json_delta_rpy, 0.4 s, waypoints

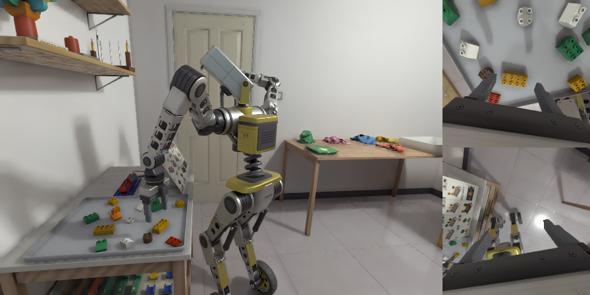R 345 -205 428, 0 0 -100, 0 -100 0, 110. L -5 485 70, 1 0 -100, 45 -89 1, 80. Base. Camera -688 777 503, 72 -64 -25, -66 -75 1

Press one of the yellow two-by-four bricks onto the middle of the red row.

{"right": {"position": {"x": 0.0, "y": 0.3, "z": -0.1}}, "left": {"position": {"x": -14.3, "y": -4.9, "z": -12.4}, "rotation": {"roll": -0.1, "pitch": 0.4, "yaw": 2.1}}}
